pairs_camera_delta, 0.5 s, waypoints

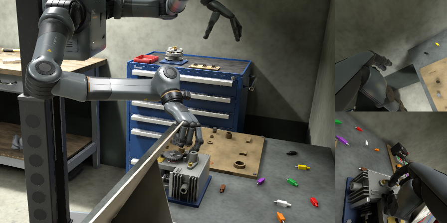R 46 109 1033, -13 99 7, 60 13 -79, 9, tips 18 32 106, 26 70 117, 6 44 66, -13 41 58. L 204 -282 1373, -5 95 32, -99 -7 7, 96, tips 17 13 122, 29 -106 123, 6 -107 125, -18 -107 121. Base. Camera 522, 4 -95 -32

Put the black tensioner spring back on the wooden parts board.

R: position x=-2 y=+1 z=-1 rotation rx=-1.4 ry=+0.5 rz=+0.5 grip=-9 thumb thumb_x=+0 thumb_y=+9 thumb_z=-1 index index_x=-1 index_y=-9 index_z=-12 middle middle_x=+0 middle_y=+1 middle_z=-3 ring ring_x=+0 ring_y=+2 ring_z=-3 | L: position x=+0 y=+0 z=-1 | base forward=+0 left=+0 turn_left=+0.0
